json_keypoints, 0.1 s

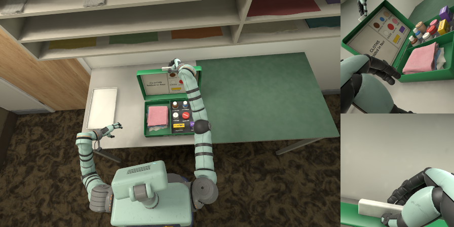R 780 -102 327, 24 59 -77, 96 -24 12, 15, tips 13 23 104, 18 49 105, 3 51 105. L 444 245 182, 13 -24 -96, -68 68 -26, 59, tips 13 -3 104, 18 -76 106, 3 -75 105. Base. Camera 100 -140 1209, 40 5 -92, -4 -100 -7
{"right": {"points": [751.5, -173.6, 419.6, 763.6, -98.4, 325.3, 797.1, -106.5, 329.4], "thumb": [12.9, 22.7, 104.1], "index": [17.5, 49.0, 105.3], "middle": [3.5, 50.9, 105.3]}, "left": {"points": [428.7, 273.6, 298.0, 417.1, 272.4, 172.1, 471.5, 218.3, 192.7], "thumb": [12.6, -3.4, 104.3], "index": [18.0, -75.6, 105.6], "middle": [3.1, -75.4, 105.2]}, "base": [0.0, 0.0, 0.000]}

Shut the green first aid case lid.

{"right": {"points": [751.5, -173.7, 419.5, 765.6, -98.9, 325.4, 795.2, -106.2, 329.1], "thumb": [13.1, 22.3, 104.2], "index": [17.5, 44.0, 105.3], "middle": [3.5, 46.0, 105.3]}, "left": {"points": [428.7, 273.5, 297.9, 417.0, 272.6, 172.0, 471.8, 218.1, 192.7], "thumb": [12.6, -3.2, 104.3], "index": [17.9, -75.9, 105.6], "middle": [3.2, -75.6, 105.2]}}
